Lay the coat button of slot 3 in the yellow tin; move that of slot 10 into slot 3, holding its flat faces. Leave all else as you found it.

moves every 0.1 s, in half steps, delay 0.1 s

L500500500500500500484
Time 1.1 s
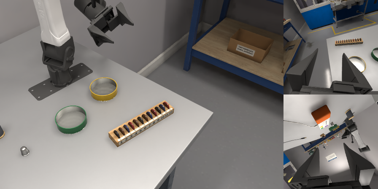C544 R417613300557532576434462565075 L490599406564537433424535446075

L501502496503506497500
L501504489507514494479
L502504483510522491500
L502506477515528488484
L502508475517532485500
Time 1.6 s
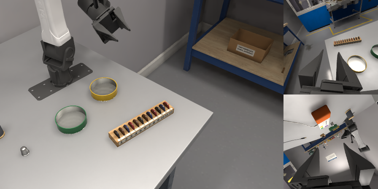C544 R417613300557532576434462565075 L490600404559538428420541456032

L502508475517534485484
L503508474517534485500
L503508474519534485500
L502510475519534485500
L502510475519534485500
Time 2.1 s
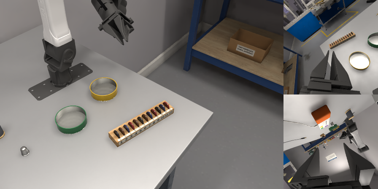C544 R417613300557532576434462565075 L491601397542542420418556486011

L502510475519534485500
L502510477519534485500
L503508479519534485500
L503508479517534485500
L502510477517534485500
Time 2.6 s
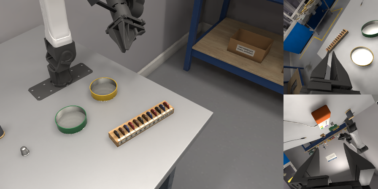C544 R417613300557532576434462565075 L491603391524550417426565518011

L502510477519534485500
L504510476519534485500
L504508476519534485500
L504506476518534483500
L504506476518534483500
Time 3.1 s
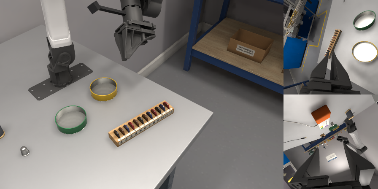C544 R417613300557532576434462565075 L492606384505561421446568549011

L503508479518532483500
L503508479518532483500
L503508479518534483500
L504506478518534483500
L504506478518534483500
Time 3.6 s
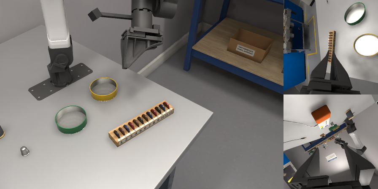C544 R417613300557532576434462565075 L492608379493571430469565569011

L506508478516534483500
L504508478516534483500
L504510478516532483500
L504510478519534485500
L506508478519534485500
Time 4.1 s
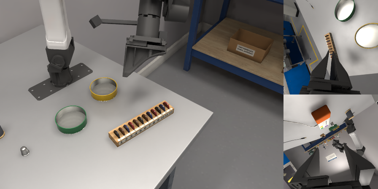C544 R417613300557532576434462565075 L492610374485581443499557582011

L508508477516534483500
L506510478516534483500
L504510478517534485500
L506510478519532485500
L508510477518534483500
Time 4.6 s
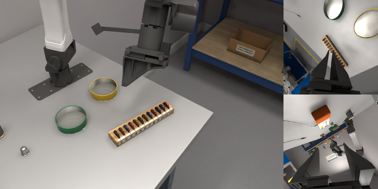C544 R417613300557532576434462565075 L493612369482590461529543585011

L508510475517534485500
L506508478517534485500
L508508477516534483500
L510508477516534483500
L510508477517534485500
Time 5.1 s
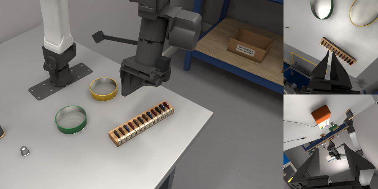C544 R417613300557532576434462565075 L494614363486597481560524576011

L510510475517534485500
L511514470516532483500
L511522464515528486500
L511534458511524489500
L510538460509516494500
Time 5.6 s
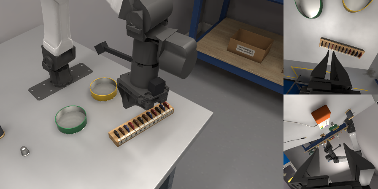C544 R417613300557532576434462565075 L497619355494600496579507560011

L509532471
L507520481
L503510489499502498500
hold
hold
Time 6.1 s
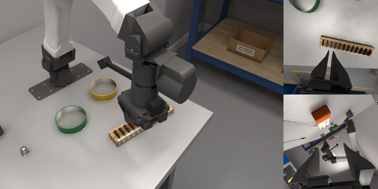C544 R417613300557532576434462565075 L497623351495600498582505558011

hold
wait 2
L501512502505498495500
L497520503510496491500
L493526504514496490500
L493524504512496491500
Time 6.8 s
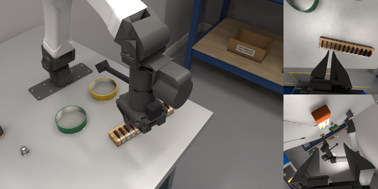C544 R417613300557532576434462565075 L497625351499600502581500559011

L495526503509498494500
L495526503
L497522503504500499500
L499518502
L500514500
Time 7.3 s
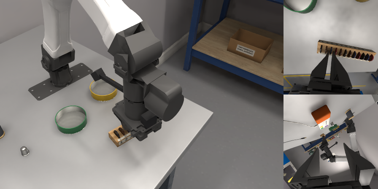C544 R417613300557532576434462565075 L496630352503600507580493560011

hold
L498504501
L498504501502500499489
hold
hold
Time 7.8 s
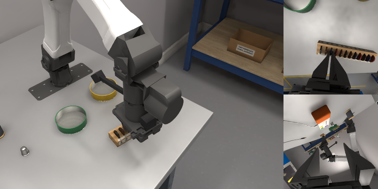C544 R417613300557532576434462565075 L496631352503600507580493560003

L500502500500500500500
hold
hold
L500488500
L501470502
L501452498
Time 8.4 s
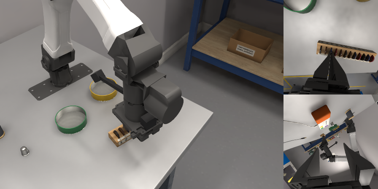C544 R417613300557532576434462565075 L496630352502600508580494560003

L501444502498500499500
L489448522490500501500
L476458548481498505500
L464474574472496510500
L455488589469496515500
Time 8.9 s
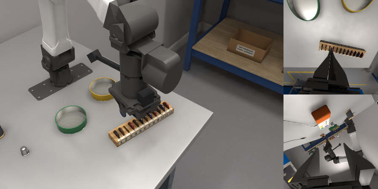C544 R417614300557532576434462565075 L492619360499600496579503562003

L450496592469498515500
L452498590467498515500
L451500588468498513500
L454506583470496512500
L460518569476498511500
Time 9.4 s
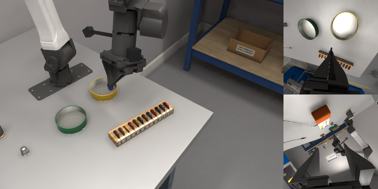C544 R417613300557532576434462565075 L481619382489595471575527560003

L470530551482500509500
L478530533487500506500
L484520519491500505500
L492510508
L497506503
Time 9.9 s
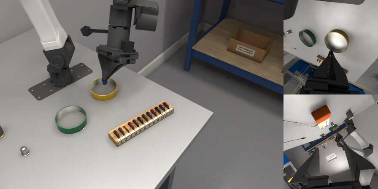C544 R417613300557532576434462565075 L477624390486591461574536557003

hold
hold
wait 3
L498514501
L495528503
L491536505
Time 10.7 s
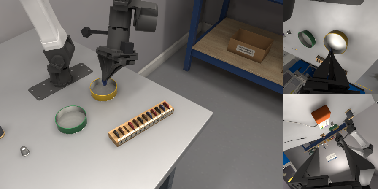C544 R417613300557532576434462565075 L476626391485591461574536557003

L490536503
L492532502
L492528502
L496518501
L498508501500500500531
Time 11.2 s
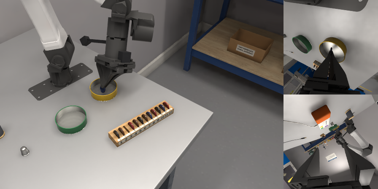C544 R417613300557532576434462565075 L475633392485591461573536557003

hold
hold
hold
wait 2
L501482502
L502456499500500500478
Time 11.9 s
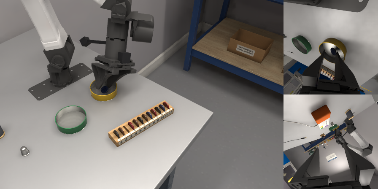C544 R417613300557532576434462565075 L474633392485591461573537557034

L517428493503500497500
L533418485511500493500
L562438469522502490500
L585468454532504487500
L598492447538504486500
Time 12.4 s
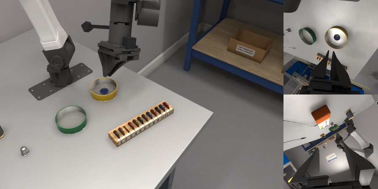C544 R417613300557532576434462565075 L481619389488594468575530559012

L602500442539504483500
L602504442537504484500
L602510442534504487500
L588524450526504489500
L570536459517502493500
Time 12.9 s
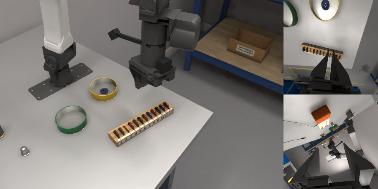C544 R417614300557532576434462565075 L508619374500600501579499561012

L546538471
L530530482504500499500
L516518490
hold
L505502497499500498500
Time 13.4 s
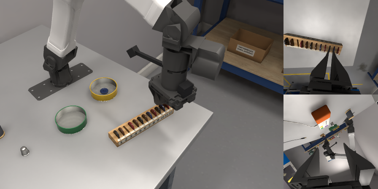C544 R417613300557532576434462565075 L516626369502600507580494560012

hold
L503502497
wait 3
L501510496502500499500
L500518492
L498522492502500501500
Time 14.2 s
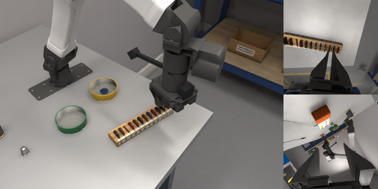C544 R417613300557532576434462565075 L516627368502600507580494560012

L499520496
L500518500
L501518502
hold
hold
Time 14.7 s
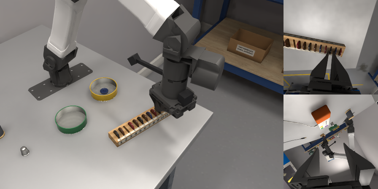C544 R417613300557532576434462565075 L517630368502600507580494560012

hold
L500504500502500499488
hold
hold
hold
hold
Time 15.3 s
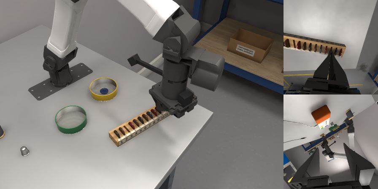C544 R417613300557532576434462565075 L516630368502600507580494560003

hold
L498486501
L498466501
L499446498
L495436491
L469450471
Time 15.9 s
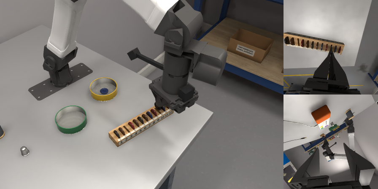C544 R417613300557532576434462565075 L516623367501600508580495560003

L441472450499500496500
L424494440
L423506446499500498500
L441520458
L463528471
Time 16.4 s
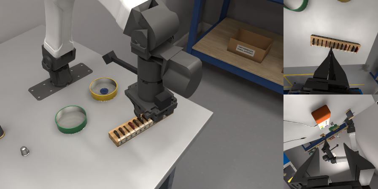C544 R417613300557532576434462565075 L500622355502600507580494560003

L479526483
L487518491
L493510496
hold
hold
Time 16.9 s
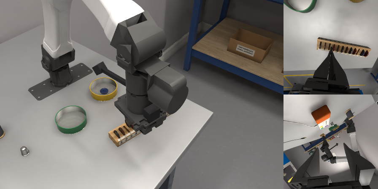C544 R417614300557532576434462565075 L497625352503600507580494560003

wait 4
L495504497
L493508496
L493512496
L495512497
L498512499
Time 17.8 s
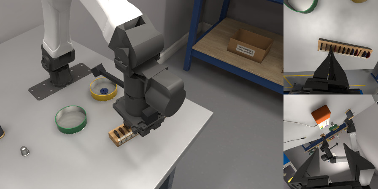C544 R417613300557532576434462565075 L496627352503600507580494560003

L498514501
L498520501
L498522499
L498518499
hold
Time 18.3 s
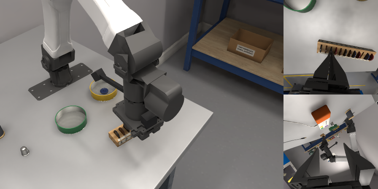C544 R417613300557532576434462565075 L496630352503600507580494560003

hold
hold
L498504501500500500510
L498504501500500500508
hold
hold
